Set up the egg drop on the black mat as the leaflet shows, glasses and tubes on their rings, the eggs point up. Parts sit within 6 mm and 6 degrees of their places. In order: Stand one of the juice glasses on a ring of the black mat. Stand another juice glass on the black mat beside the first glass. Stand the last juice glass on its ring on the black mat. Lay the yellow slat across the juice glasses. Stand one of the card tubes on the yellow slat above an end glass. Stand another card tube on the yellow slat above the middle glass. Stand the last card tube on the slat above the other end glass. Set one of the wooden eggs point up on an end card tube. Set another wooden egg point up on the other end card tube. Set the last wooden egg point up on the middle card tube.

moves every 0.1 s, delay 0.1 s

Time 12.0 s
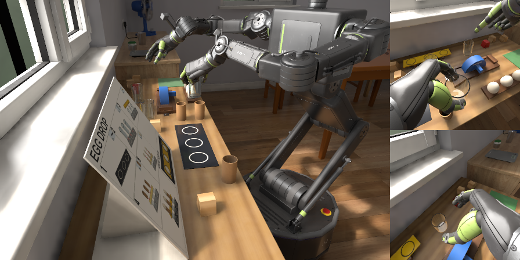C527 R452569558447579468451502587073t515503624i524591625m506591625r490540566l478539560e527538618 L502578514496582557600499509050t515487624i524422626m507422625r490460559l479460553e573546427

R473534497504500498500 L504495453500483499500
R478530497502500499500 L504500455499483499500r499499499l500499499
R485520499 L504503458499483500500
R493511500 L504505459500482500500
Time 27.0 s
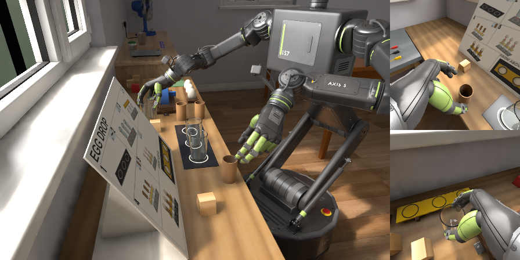C527 R455599501471582451414500551051t515513625i524579626m506579626r490540566l479538559e515571583 L535590402445583507514501599073t515497624i524409626m506409626r490459566l479461559e634551390

R501496500t500506500i499499500m500498499r500500498l500501499
R501492500t501512499i499497500m500497499r500500497l501500498
R502483500t501512498i500496499m500496498l501500497e496493500
R504475499t501513498i500493499m500493498r500500497l501501497e494490500
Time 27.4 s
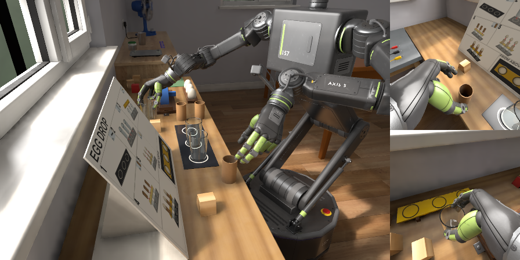C527 R455597501471582451414500551051t515513625i524579626m506579626r490540564l479539558e514570583 L534590402445583507514501599073t515497624i524409626m506409626r490459566l479461559e634550390

R513470494499498500500r500500497l501500497
R523469488500494500500m500492499r500500497l500500498
R532475483500489500500r500500497l500500498
R538483479500486500500
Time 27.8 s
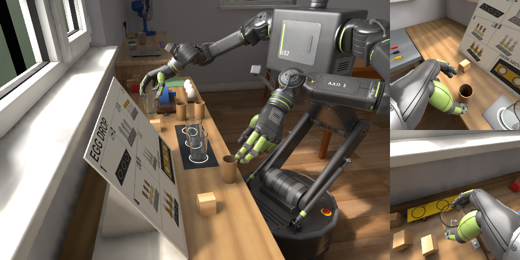C527 R462585497474582449411500546050t515514624i524579625m506579625r490540561l479539554e512567582 L535590402445583507514501599073t515497624i524409626m506409626r490459566l479461559e634550390

R539492479501484500500r500501497l500501498
R539497479501483500500e499500499
R539502480501483499500e500501499
R539504479500483499500r499501498l500501499e501504497
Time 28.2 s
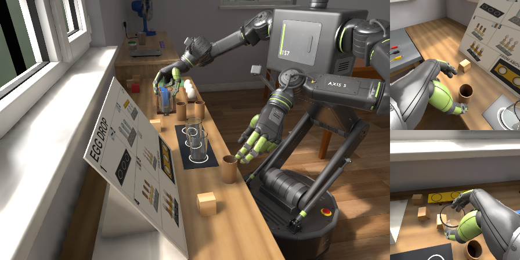C527 R477583489485583446404499527050t515513624i524578625m506578626r490541558l479540553e512568581 L535590402445583507514501599073t515497624i524409626m506409626r490459566l479461559e634551390

R539510479500485500500e503508494
R536515481500487500500
R526517487500492500500
R514516493r500502499l500501499
